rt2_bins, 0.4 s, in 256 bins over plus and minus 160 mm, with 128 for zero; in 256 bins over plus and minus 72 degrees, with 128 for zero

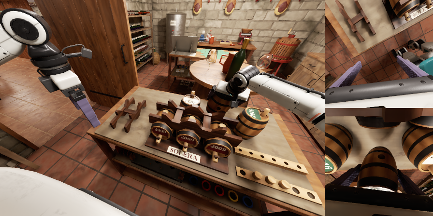R 726 -120 160, 53 3 -85, 12 99 11, 123. L 320 390 269, 0 0 -100, -34 -94 0, 128. Base. Head 20 42. Camera 149 28 555, 70 25 -67, 34 -94 0

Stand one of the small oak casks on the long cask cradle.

0 103 136 175 167 131 73 30 128 128 128 128 128 128 0 128 128 128 128 128
